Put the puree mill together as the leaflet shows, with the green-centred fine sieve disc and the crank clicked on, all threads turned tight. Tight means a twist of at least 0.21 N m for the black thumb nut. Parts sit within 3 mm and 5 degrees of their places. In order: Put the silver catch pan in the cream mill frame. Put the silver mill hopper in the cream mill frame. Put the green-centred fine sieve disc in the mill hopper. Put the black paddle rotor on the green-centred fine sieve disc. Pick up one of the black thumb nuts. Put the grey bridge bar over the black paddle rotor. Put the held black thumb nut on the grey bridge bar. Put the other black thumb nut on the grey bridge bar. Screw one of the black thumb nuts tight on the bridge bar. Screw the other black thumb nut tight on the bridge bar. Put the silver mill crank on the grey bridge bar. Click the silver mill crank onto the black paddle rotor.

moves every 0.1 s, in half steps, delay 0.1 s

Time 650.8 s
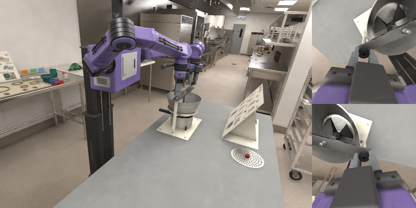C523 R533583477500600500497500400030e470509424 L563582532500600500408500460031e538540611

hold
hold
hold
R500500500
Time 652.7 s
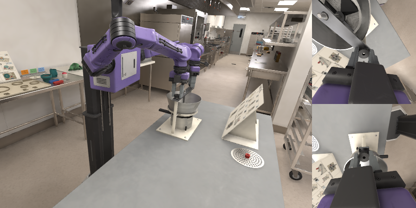C523 R533585477500600500411500546031e470508425 L562585532500600500498500600031e537533612

R501504498500654500500 L503504499500648500500
R501504498502654501500e497490508 L503504499500648500500
R500504500502652501500 L503504499500650500500
R500504500500652500500 L503504499500650500500
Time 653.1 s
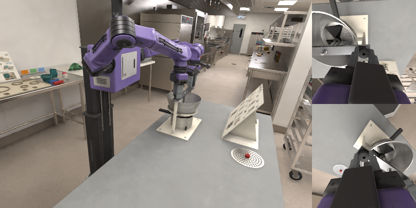C523 R533585477500600500478500598031e470507426 L562585532500600500573500568031e536530612

R500504500500652500500 L503504499500650500500
R500504500500652500500 L501504498500648500500
R500504500502652501500 L501504496500648500500e499492497
R500504500502652501500 L501504498500648500500
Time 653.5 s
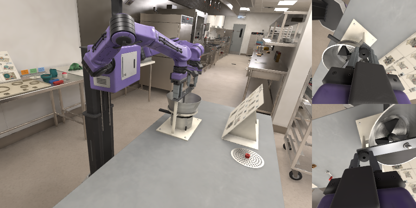C523 R533585477500600500560500580031e470505427 L562585532500600500600500491031e535528611

R500504500500654500500 L501504498500650500500
R500504500500654500500 L501504498500650500500
R500504500500654500500 L501504498500650500500
R500504500501652498500 L501504498500648500500
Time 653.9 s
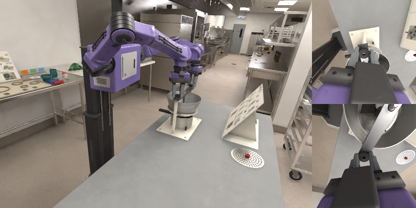C523 R533585476500600500600500506031e469504429 L562585532500600500559500420031e535526611

R500504500501652498500e495484513 L501504498500648500500
R500504500500644500500 L499504497500642500500
R500504500500604500500 L499504497500604500500
R500504500500558500500
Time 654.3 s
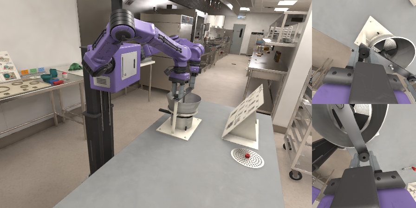C523 R533585477500600500571500430031e469501430 L562585532500600500482500402031e534523611

hold
hold
hold
hold
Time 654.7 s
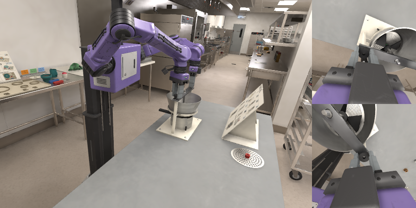C523 R533585477500600500559500419031e469501431 L562585532500600500467500406031e534523610

R500500500 L500500500
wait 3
R500502500500450500510 L500502500500450500510
R500504500500400500500 L500502500500402500500
R500504500500362500500 L500502500500362500500
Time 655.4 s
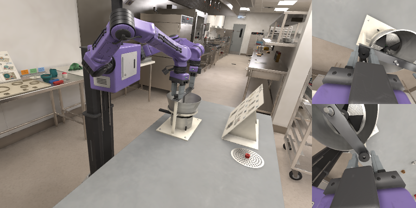C523 R533585477500600500569500427041e469501431 L562585532500600500479500402042e534523611

R502502501500348500500 L501500498500348500500
R500500500500344500500 L501500498500344500500
R500500500500342500500 L498500499500342500500
R500500500500342500500 L498500499500342500500e505518504
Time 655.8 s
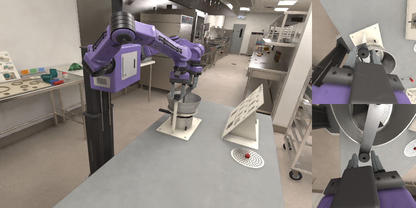C523 R533585477500600500600500504041e469503429 L562585532500600500560500420041e534524611

R500500500500342500500 L500500500500342500500
R500498500500344500500 L500500500500342500500
R500500500500344500500 L500500500500342500500
R500498500500342500500 L499500502500342500500
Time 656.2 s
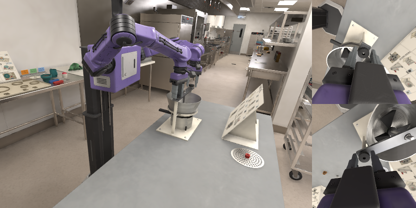C523 R533585477500600500559500581041e470505427 L562585532500600500600500497041e535527611

R500500500501342498500 L500498500500344500500
R500500500500342500500 L500498500500344500500
R500500500500342500500 L500500500500342500500e504520501
R500498500500342500500e500502500 L500500500500342500500
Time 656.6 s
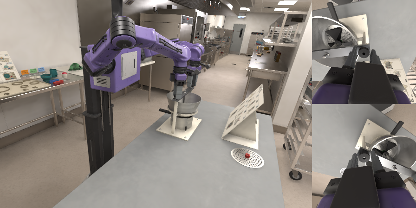C523 R533585477500600500474500596041e470507426 L562585532500600500565500576041e536529611

R500498500500342500500 L500500500500342500500
R500498500500344500500 L500500500500342500500
R500500500500344500500 L500500500500344500500
R500500500500344500500 L498500499502344501500
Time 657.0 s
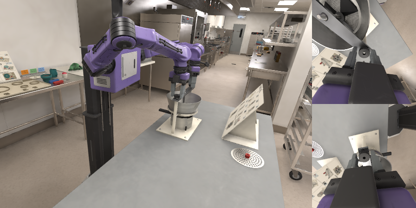C523 R533585477500600500408500540041e470508425 L562585532500600500480500598041e536532612

R500500500500342500500 L500498500500342500500e504524499
R500500500500342500500 L500500500500342500500
R500500500500342500500 L500500500500342500500
R500500500500342500500 L499500502500342500500
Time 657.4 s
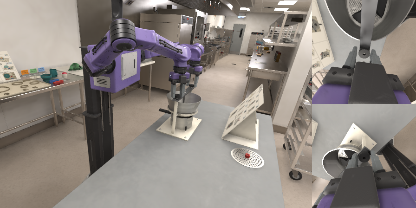C523 R533585477500600500412500453041e470509425 L562585532500600500411500546041e537535612

R500500500500358500485 L500500500500360500485
R500500500500442500500 L500500500500442500500
R500500500500538500500 L500500500500538500500
R500500500500612500500e500490506 L500500500500612500500
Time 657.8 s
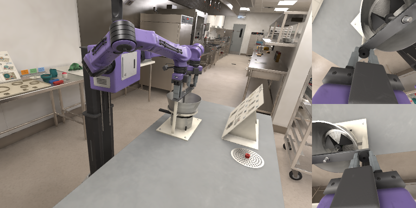C523 R533585477500600500456500410031e470510424 L562585532500600500401500486031e537538612

R500500500500644500500 L500500500500644500500
R500500500500654500500 L500500500500654500500
R500500500500658500500 L502500501500658500500
R500500500500658500500 L502500501500658500500e498488499
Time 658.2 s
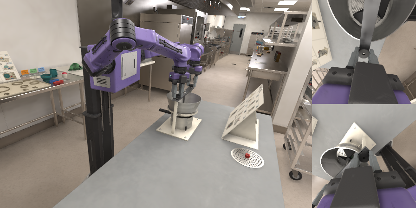C523 R533585477500600500405500468031e470509425 L562585532500600500420500560031e537535612

R500500500502658501500 L503500499500658500500
R500500500502658501500 L503500499500658500500
R500500500502658501500 L503500499500658500500
R500500500502658501500 L503500499501658498500
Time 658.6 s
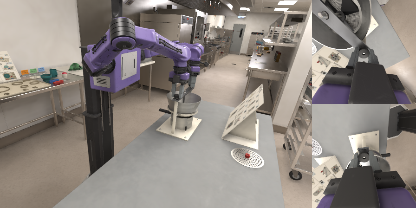C523 R533585477500600500416500554031e470508425 L562585532500600500497500600031e536532612

R502500501502658501500e497490508 L503500499501658498500
R502500501502658501500 L503500499501658498500
R502500501502658501500 L503500499500658500500
R502500501502658501500 L501500498500658500500
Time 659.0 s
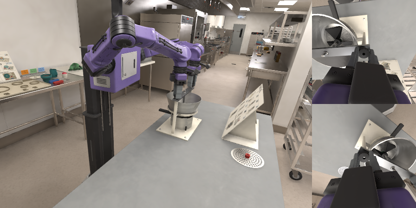C523 R533585477500600500490500600031e470507426 L562585532500600500577500564031e536529611

R502500501501658498500 L501502498500658500500
R502500501501658498500 L501502498500658500500
R502500501501658498500 L501502498500658500500
R500500500501658498500 L501502498500658500500e498492499
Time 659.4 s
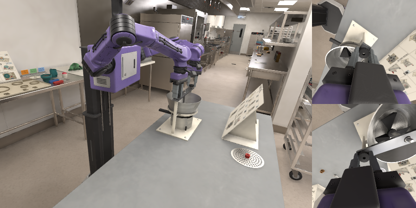C523 R533585477500600499572501569031e470505427 L562585532500600500598500480031e535526611

R501500498501656498500 L501502498500658500500
R501500498501656498500e494484511 L501502498500658500500
R501500498501658498500 L501502498500658500500
R501500498501658498500 L501502498500656500500
